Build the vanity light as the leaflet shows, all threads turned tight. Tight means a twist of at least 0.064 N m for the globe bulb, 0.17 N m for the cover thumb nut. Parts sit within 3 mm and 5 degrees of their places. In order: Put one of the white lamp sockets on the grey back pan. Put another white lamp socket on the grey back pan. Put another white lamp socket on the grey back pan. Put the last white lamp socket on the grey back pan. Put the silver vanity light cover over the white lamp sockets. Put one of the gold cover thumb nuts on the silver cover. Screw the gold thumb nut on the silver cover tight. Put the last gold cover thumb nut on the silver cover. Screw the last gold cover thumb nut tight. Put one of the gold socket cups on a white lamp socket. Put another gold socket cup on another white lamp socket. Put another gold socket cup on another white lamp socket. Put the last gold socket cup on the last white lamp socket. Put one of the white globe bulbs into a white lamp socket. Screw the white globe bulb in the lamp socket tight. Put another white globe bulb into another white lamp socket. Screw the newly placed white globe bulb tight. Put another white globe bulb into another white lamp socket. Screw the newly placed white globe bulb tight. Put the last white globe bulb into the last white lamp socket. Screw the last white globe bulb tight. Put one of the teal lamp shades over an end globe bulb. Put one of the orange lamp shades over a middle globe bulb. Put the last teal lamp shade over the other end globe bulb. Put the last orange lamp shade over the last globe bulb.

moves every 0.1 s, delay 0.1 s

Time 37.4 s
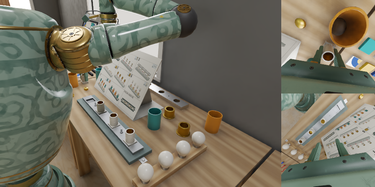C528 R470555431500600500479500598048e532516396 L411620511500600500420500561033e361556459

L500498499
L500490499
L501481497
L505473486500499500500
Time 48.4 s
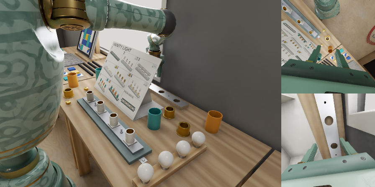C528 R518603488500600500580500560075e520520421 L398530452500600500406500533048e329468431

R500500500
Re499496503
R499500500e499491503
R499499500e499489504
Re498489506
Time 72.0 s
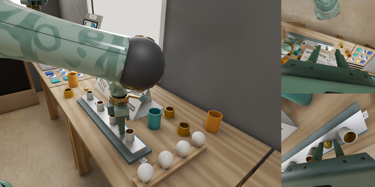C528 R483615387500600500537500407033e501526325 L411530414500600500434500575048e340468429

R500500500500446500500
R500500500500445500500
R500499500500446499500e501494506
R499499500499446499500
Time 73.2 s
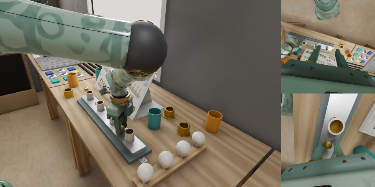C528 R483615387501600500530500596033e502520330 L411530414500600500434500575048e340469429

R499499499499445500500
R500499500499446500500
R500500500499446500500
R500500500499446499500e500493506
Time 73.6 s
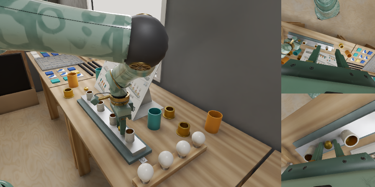C528 R483615387500600500450500587033e502518331 L411530414500600500434500575048e340469429

R500499500500450499500
R500499500500468500500
hold
hold
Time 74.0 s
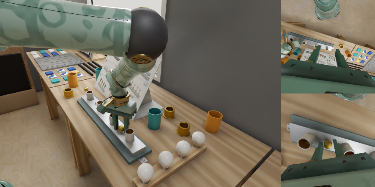C528 R483615387500600500407500536033e502515333 L411530414500600500434500575048e340468430

hold
R499499500500500500467
hold
hold
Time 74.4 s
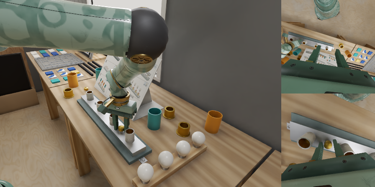C528 R483615387500600500406500534024e502515333 L411530414500600500434500575048e340468429

hold
R499500500500512500500
R499500500500534500500
R499500500501550500500
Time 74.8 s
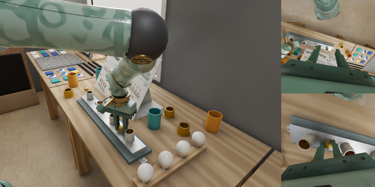C528 R483615387500600500412500547024e502516333 L411530414500600500434500575048e340468430

R499500500501554500500
R499500500501556501500
R499500500501555501500e500503497
R499500500501555500500
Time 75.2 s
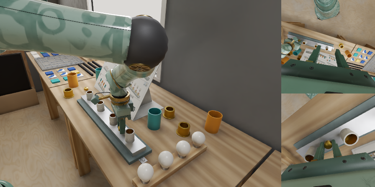C528 R483615387501600500474500597024e502518331 L411530414500600500434500575048e340468429

R499500500501555500500
R499500500501554501500
R499500500502555501500
R499500500501555500500
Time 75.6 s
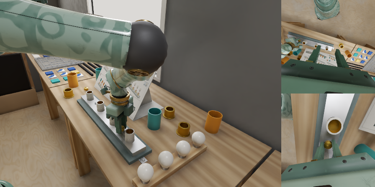C528 R483615387500600500554500584024e502520329 L411530414500600500434500575048e340469430

R500500500501554500500
R500500500501554500500
R500500500501555500500e500502498
R500500500501555500500
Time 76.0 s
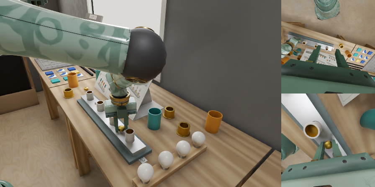C528 R483615387500600500598500518024e502523327 L411530414500600500434500575048e340469429

R500500500501554500500
R500500500501554500500
R500500500501555500500
R499500500501555500500
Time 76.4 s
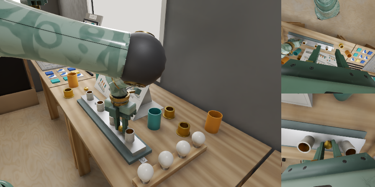C528 R483615387501600500580500440024e501524326 L411530414500600500434500575048e340469429

R499500500501555501500
R499500500501555501500
R500500499501555501500e499502498
R500500499501555500500
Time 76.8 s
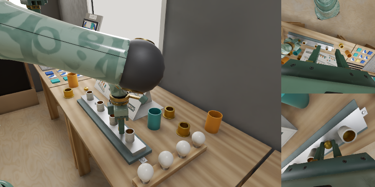C528 R483615387501600500509500400024e501527325 L411530414500600500434500575048e340469429

R500500500501554500500
R500500500501554500500
R500500500501555500500
R500500500501555500500
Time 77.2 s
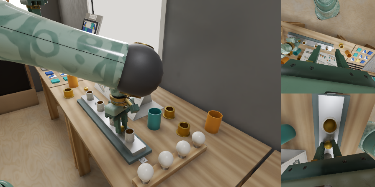C528 R483615387501600500433500426024e500528324 L411530414500600500434500575048e340468430

R500500500501555500500
R500500500501542500500e500501498
R500500499501520500500
hold
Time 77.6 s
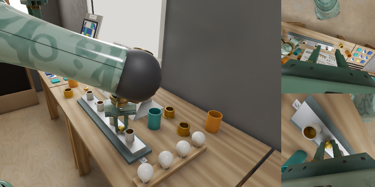C528 R483615387500600500401500484024e500530323 L411530414500600500434500575048e340469429

R500500499500501500500
hold
hold
R500500500500500500510
R500500500500500500509
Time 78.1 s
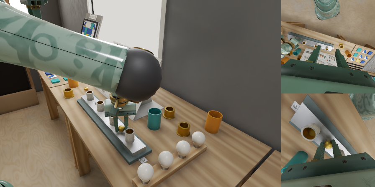C528 R483615387500600500401500486024e500530323 L411530414500600500434500575048e340469429

hold
hold
R499499500500487500500
R499499500500465500500
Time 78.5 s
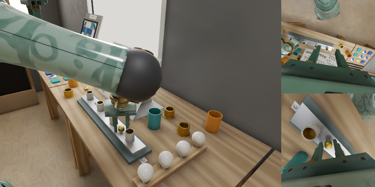C528 R483616387500600500401500486033e500530323 L411530414500600500434500575048e340469429

R500500499499451500500
R500500499499447499500
R499499500500445499500
R500499500500446500500
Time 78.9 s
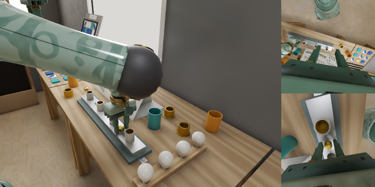C528 R483616387500600500429500429033e500529324 L411530414500600500434500575048e340469429

R500500500499446500500e502493505
R500500500499445499500
R499499500499445499500
R499499499499446500500
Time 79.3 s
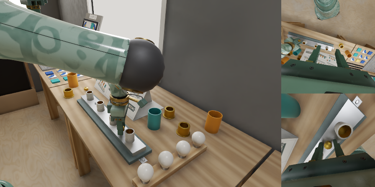C528 R483616387501600500504500400033e501527325 L411530414500600500434500575048e340469429

R500499500500446500500
R500500500500446500500
R500500500499446500500
R500499500499446499500
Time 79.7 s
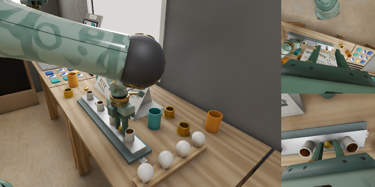C528 R483616387500600500576500435033e501525326 L411530414500600500434500575048e340469429

R499499500500445500500e501493504
R499500500500446500500
R500500500499446500500
R500499500499446499500
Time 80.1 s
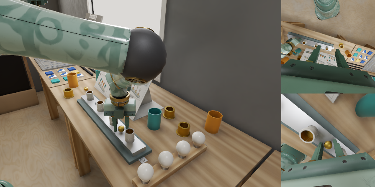C528 R483616387500600500599500511033e502523328 L411529414500600500434500575048e340468429

R500499500500446500500
R500499499500446500500
R500500499499445500500e501493505
R500500500499445499500
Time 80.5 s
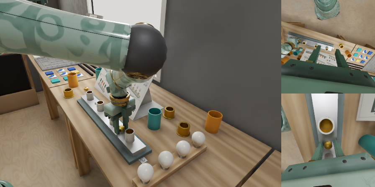C528 R483616387500600500560500580033e502521328 L411530414500600500434500575048e340468429

R500499500500446499500
R499499500499446500500
R499499499499446500500
R499500500499446500500
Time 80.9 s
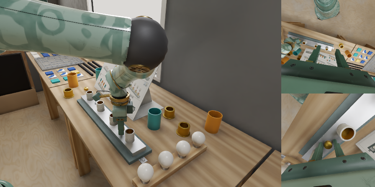C528 R483616387501600500482500598033e502519331 L411530414500600500434500575048e340468429

R500500500500445500500
R500500500500445499500e500493507
R500499500500458499500
R500499500499481500500
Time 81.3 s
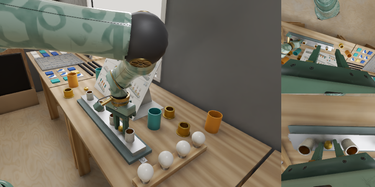C528 R483616387500600501415500553033e502516332 L411530414500600500434500575048e340468429

R499499499499495500500
hold
R500500500
R500500500500500500467
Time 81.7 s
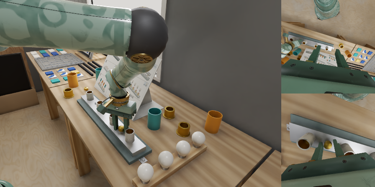C528 R483615387501600500407501537033e502515333 L411530414500600500434500575048e340468429

hold
hold
hold
R499499500500513500500
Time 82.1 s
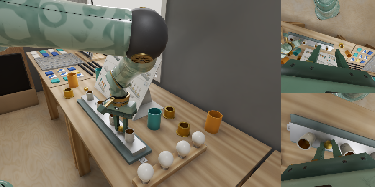C528 R483616387501600500407501537023e502515333 L411530414500600500434500575048e340468429

R499499500501534500500
R499500500501549501500
R499500500501554501500
R499500500501555501500
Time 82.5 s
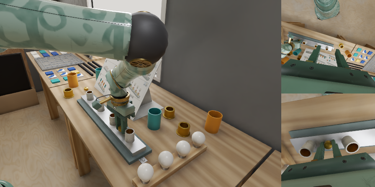C528 R483616387501600500440501580023e502517332 L411530414500600500434500575048e340468430

R499500500501554500500
R499500500501554500500
R499500500502555500500e500503496
R499500500502555500500
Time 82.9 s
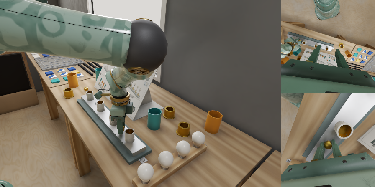C528 R483616387501600499517501599023e502520330 L411530414500600500434500575048e340468430

R499500500501554500500
R499500500501554500500
R499500500502554500500
R499500500502554500500
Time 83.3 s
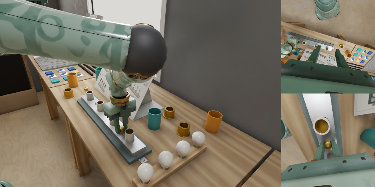C528 R483616387501600500584500555023e502522329 L411530414500600500434500575048e340469429

R499500500501555500500
R499500500501555501500e500502498
R499500500501554501500
R499500500500554501500
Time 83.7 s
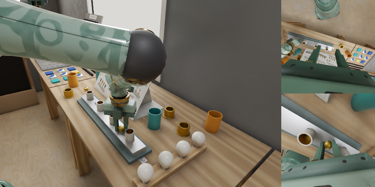C528 R483616387501600500597499476023e502523327 L411530414500600500434500575048e340469429

R499500500501555501500
R500500500501554500500
R500500500501554500500
R500500500501554501500
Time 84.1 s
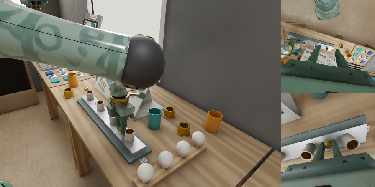C528 R483616387501600500548499413023e501526326 L411530414500600500434500575048e340469429

R500500500501554501500
R500500500501554500500
R500500500501554500500e499502498
R500500500501554500500
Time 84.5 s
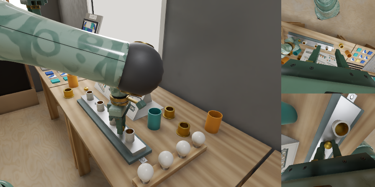C528 R483616387500600500469500405023e501528325 L411530414500600500434500575048e340469429

R500500500501555500500
R500500499501554500500
R500500499501554499500
R500500499501542499500
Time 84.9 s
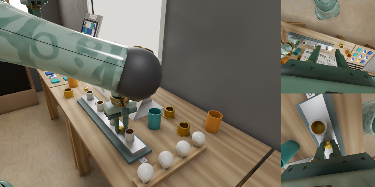C528 R483616387500600500410500457023e500530323 L411530414500600500434500575048e340468430

R500500499500520500500
R500500499500505500500
hold
hold
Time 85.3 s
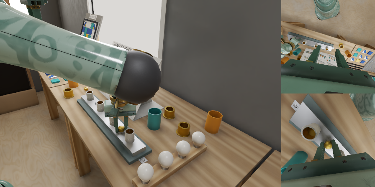C528 R483616387501600500401501485023e500531323 L411530414500600500434500575048e340468429

R500500499500500500510
hold
hold
hold
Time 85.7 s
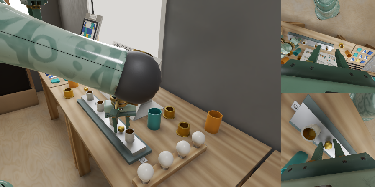C528 R483616387500600500401500485033e500531322 L411530414500600500434500575048e340468429

R499499501500487500500
R499499501500465500500
R500499500499451500500e502494505
R500499499499446499500
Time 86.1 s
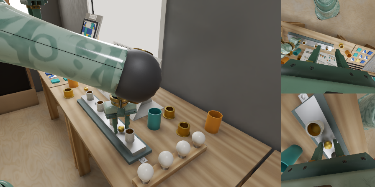C528 R483616387500600500412500453033e500531323 L411530414500600500434500575048e340468429

R500500500500446499500
R499500500500446500500
R499499500499445500500
R500499500499445499500e502493505
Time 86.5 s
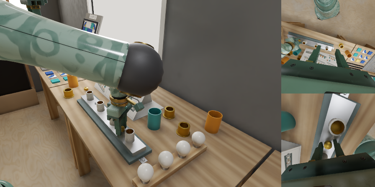C528 R483616387500600500475500403033e500528324 L411530414500600500434500575048e340469429

R500500500499446500500
R500499500499446500500
R499499499500447500500
R499500500500446500500
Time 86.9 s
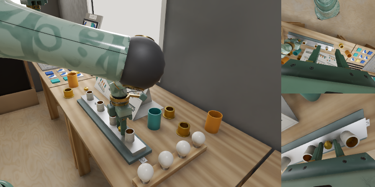C528 R483616387500600500554500416033e501526326 L411530414500600500434500575048e340469429

R500500500499446499500
R500499500499446499500
R500499500500445500500e501493504
R500500500500445500500
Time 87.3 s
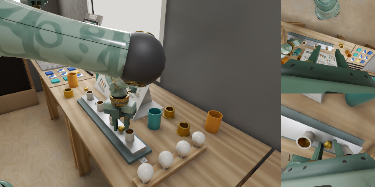C528 R483616387501600500598499481033e501524327 L411530414500600500434500575048e340469429

R500500499499446500500
R499499499499447500500
R500499500500446500500
R500499500500446500500
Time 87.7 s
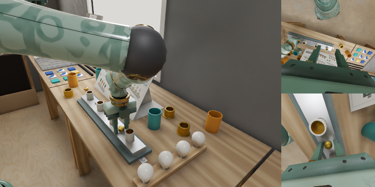C528 R483616387500600500580500560033e502522328 L411530414500600500434500575048e340468429

R500500499499446499500
R499500500499446499500e501493506
R499500500499445500500
R500499500500446500500
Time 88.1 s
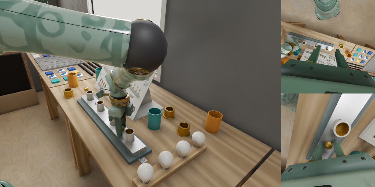C528 R483616387501600500511500599033e502520330 L411530414500600500434500575048e340468429

R500499500500446500500
R499499500499445500500
R499499500499446499500
R500500500499446499500e500493508
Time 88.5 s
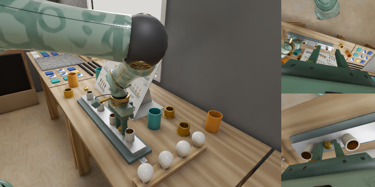C528 R483616387500600500434500575033e502518331 L411530414500600500434500575048e340468429

R500500500500458500500
R500499500500480500500
hold
hold
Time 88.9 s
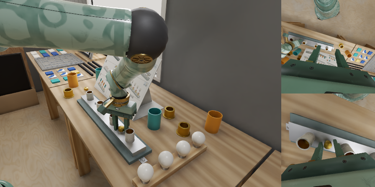C528 R483616387500600500407500536033e502515333 L411530414500600500434500575048e340469429

hold
R500500499500501500467
hold
R500500500500500500500
R499500500
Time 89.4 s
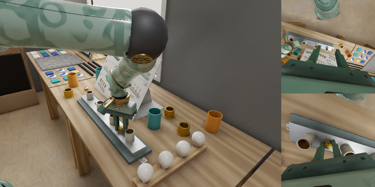C528 R483616387501600500407500536024e502516333 L411530414500600500434500575048e340469429

R499500500500512500500
R499500500500534500500
R499500500501550500500
R499500500501554501500
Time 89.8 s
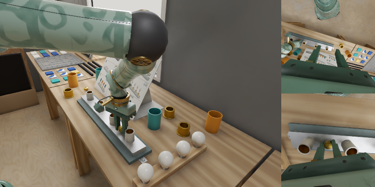C528 R483616387501600500424501565024e502516333 L411530414500600500434500575048e340469429

R499500500501554501500
R499500500501555501500
R499500500501555500500e500503497
R499500500501555500500
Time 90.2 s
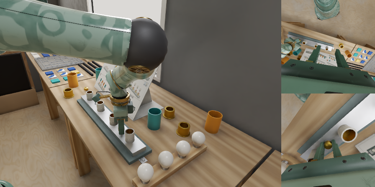C528 R483616387501600500496500600024e502519331 L411530414500600500434500575048e340469429

R499500500501554500500
R499500500501554501500
R499500500502555501500
R500500500501554500500
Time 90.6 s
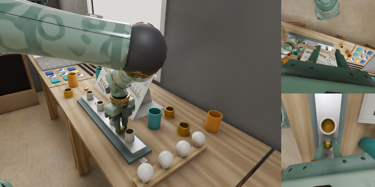C528 R483616387500600500570500571024e502521329 L411530414500600500434500575048e340469429

R500500500501554500500
R500500500501554500500e499504498
R500500500501554500500
R500500500501555500500
